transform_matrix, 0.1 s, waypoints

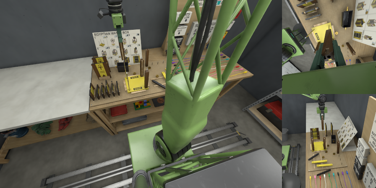R 623 149 327, 0 0 -100, 100 0 0, 23. Camera 11 177 599, 57 -15 -81, -25 -97 0
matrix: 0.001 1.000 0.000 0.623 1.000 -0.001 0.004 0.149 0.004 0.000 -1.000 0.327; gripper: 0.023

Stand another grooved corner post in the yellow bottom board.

matrix: 0.001 1.000 0.000 0.622 1.000 -0.001 0.004 0.149 0.004 0.000 -1.000 0.318; gripper: 0.012
